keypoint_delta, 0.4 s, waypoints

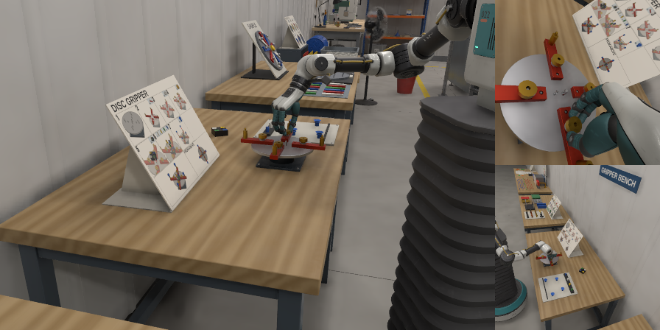R 133 418 1394, 1 100 1, -82 1 -58, 18, tips 13 30 124, 25 63 126, 6 63 125, -10 40 59, -21 39 54. Base. Camera 1327, 0 36 93, 100 -1 0

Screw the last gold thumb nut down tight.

R501499500491501475506500520t503514496i498490497m500494498r500501497l500501498 B500500500
